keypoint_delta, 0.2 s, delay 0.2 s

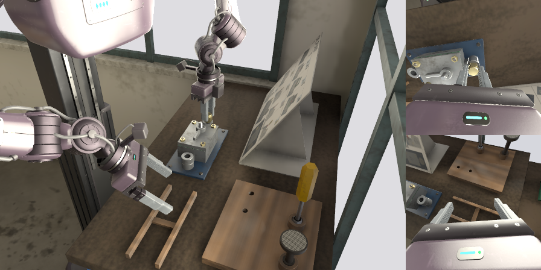R -81 526 511, 68 73 6, 9 0 -100, 98. L 15 566 867, 0 100 0, 54 0 84, 24. Base. Camera 1463, 0 60 80, 100 0 0

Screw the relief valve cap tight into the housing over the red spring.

R500500500 L500499500503501491497501511 B500500500
